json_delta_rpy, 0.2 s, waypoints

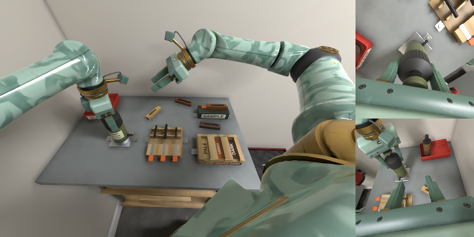R 539 -230 193, 38 72 -58, 88 -47 0, 47. L 541 -45 111, 0 1 -100, -99 11 0, 59. Base. Head -37 47. Camera 161 -47 450, 55 -41 -73, -60 -80 0

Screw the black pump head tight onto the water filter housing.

{"right": {"position": {"x": -0.3, "y": -0.6, "z": -0.2}}, "left": {"position": {"x": -0.3, "y": -3.0, "z": 1.4}, "rotation": {"roll": -0.4, "pitch": 0.2, "yaw": -26.0}, "grip": 0.44}}
